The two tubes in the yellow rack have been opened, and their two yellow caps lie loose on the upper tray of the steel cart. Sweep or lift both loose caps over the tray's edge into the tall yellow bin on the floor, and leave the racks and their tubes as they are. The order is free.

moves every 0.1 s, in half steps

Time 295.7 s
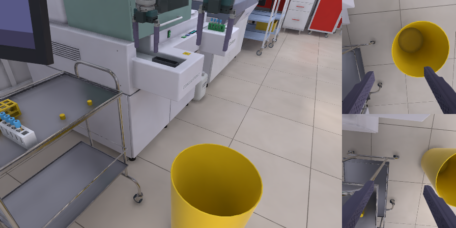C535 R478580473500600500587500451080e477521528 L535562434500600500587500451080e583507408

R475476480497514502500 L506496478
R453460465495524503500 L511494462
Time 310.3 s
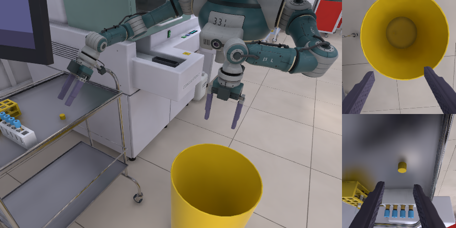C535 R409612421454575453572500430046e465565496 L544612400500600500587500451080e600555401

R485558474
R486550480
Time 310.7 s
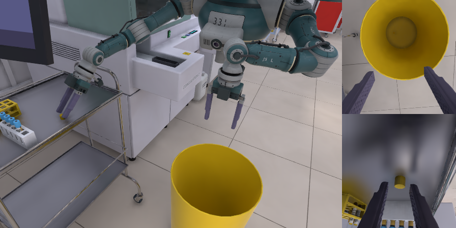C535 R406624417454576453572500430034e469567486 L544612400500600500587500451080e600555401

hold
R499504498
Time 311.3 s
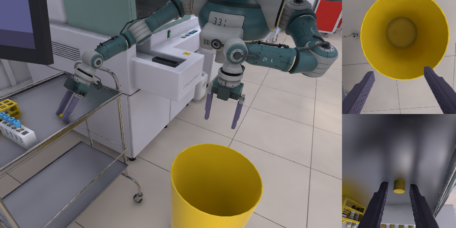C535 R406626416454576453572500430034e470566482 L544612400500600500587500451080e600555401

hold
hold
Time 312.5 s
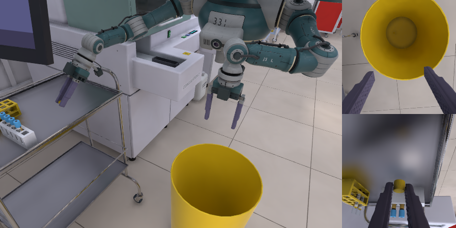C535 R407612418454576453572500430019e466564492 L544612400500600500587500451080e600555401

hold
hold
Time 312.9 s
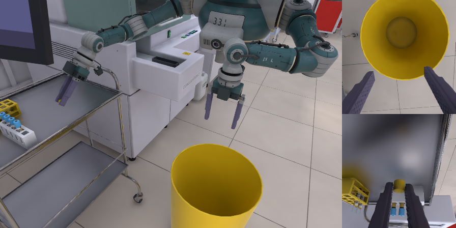C535 R408612417454576453572500430019e466564492 L544612400500600500587500451080e600555401

R556510489505486497500
R589518487506480494500e499510526
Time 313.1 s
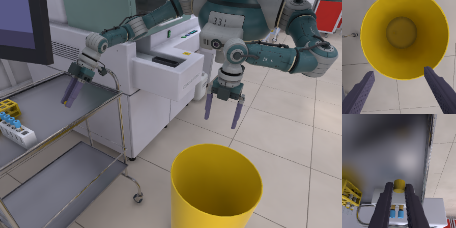C535 R415613416458577452576501435019e466565493 L544612400500600500587500451080e600555401

R608524485508474493500
R619530483509472492500
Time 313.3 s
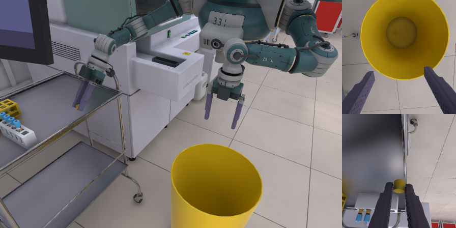C535 R426615415464579451581501442019e466566496 L544612400500600500587500451080e600555401

R622534484511472491500
R621540487509472492500
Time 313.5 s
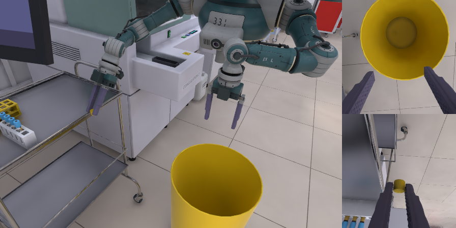C535 R439619413470582451586501450019e467568497 L544612400500600500587500451080e600555401

R618544489508472493500
R616548490509474495500
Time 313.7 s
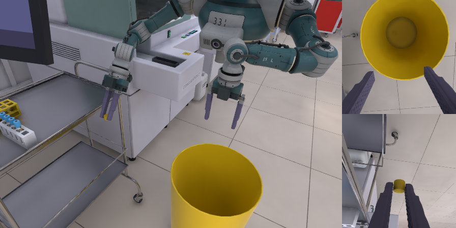C535 R450623412477583450591500458019e468571497 L544612400500600500587500451080e600555401

R615550492509474495500
R613554493509476495500
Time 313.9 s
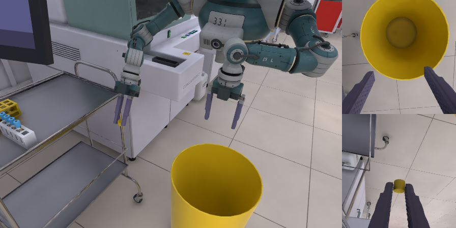C535 R462629411482585451594501466019e471574496 L544612400500600500587500451080e600555401

R610556495507476496500
R608558496508478498500
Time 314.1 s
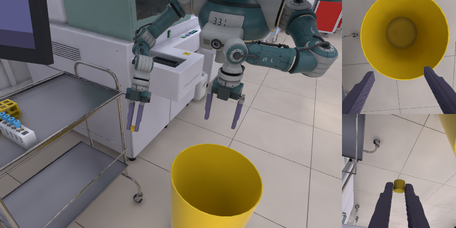C535 R473634411487587452597500474019e474577495 L544612400500600500587500451080e600555401

R605560498506478499500
R604562501506480499500e536528482
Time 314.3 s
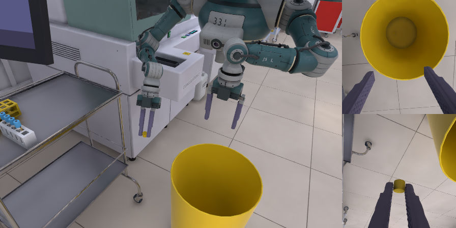C535 R484641411491588453598501482019e477581493 L544612400500600500587500451080e600555401

R604564501506480499500
R604566501504482500500
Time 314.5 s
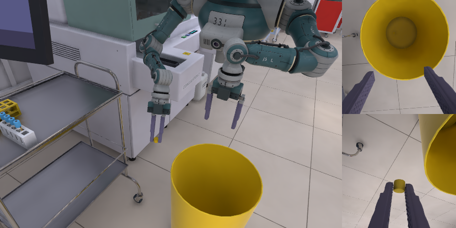C535 R494647411494589455599501488019e481583491 L544612400500600500587500451080e600555401

R604566501503482498500
R602566502503482498500
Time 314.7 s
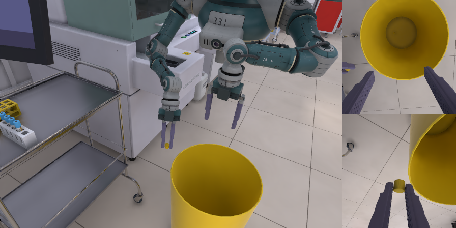C535 R505654411497589455600500494019e487587489 L545612400500600500587500451080e600555401

R600566503504482500500
R600566503503484501500
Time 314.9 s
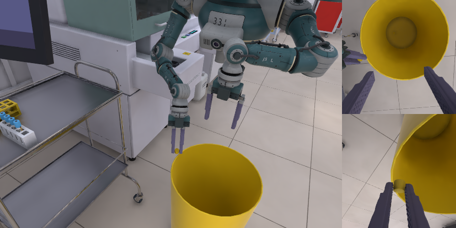C535 R515661411500590457600501501019e493589487 L544612400500600500587500451080e600555401

R600566503502486499500
R591560502502488499500
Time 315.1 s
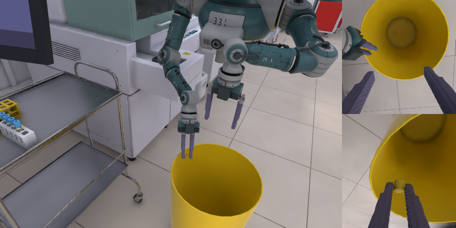C535 R525668411502590457600500505019e501591484 L545612400500600500587500451080e600555401

R579550501500490500500
R563538501500492500500
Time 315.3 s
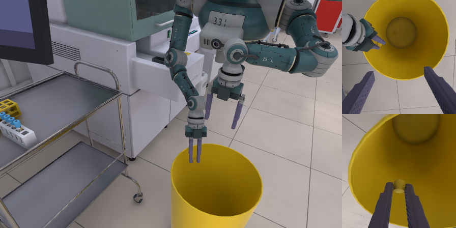C535 R533673412503590457600501509019e508592482 L544612400500600500587500451080e600555401

R547530501500494500527
R528520500
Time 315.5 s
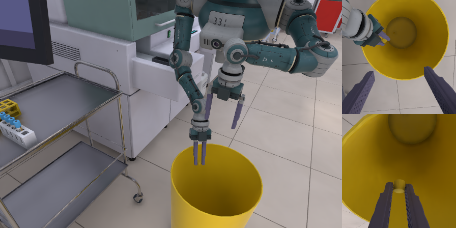C535 R536675412504590458599501510019e513592480 L545612400500600500587500451080e600555401

R516510500500498500500
hold
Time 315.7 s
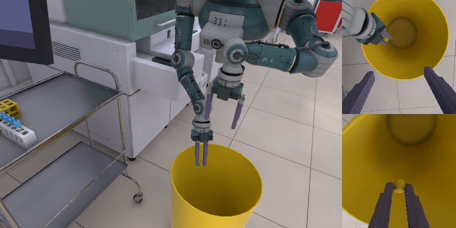C535 R539676412504590457599501511019e515591479 L544612400500600500587500451080e600555401

hold
hold
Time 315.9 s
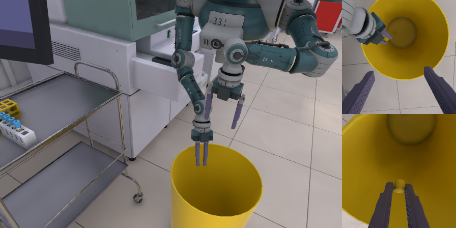C535 R539676412504590458599501511019e516591479 L544612400500600500587500451080e600555401

hold
hold
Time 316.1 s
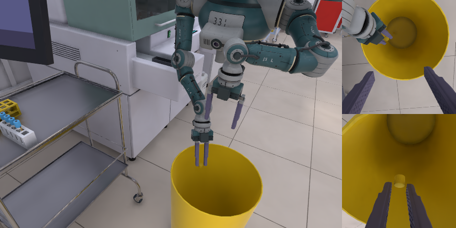C535 R539676412504590458599501511028e516591479 L544612400500600500587500451080e600555401

hold
hold
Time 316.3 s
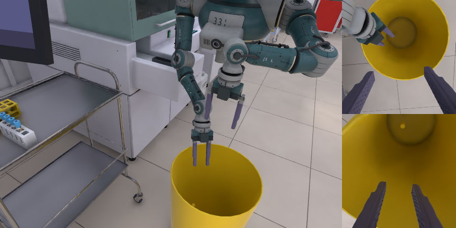C535 R539676412504590458599501511045e516591479 L544612400500600500587500451080e600555401

hold
hold
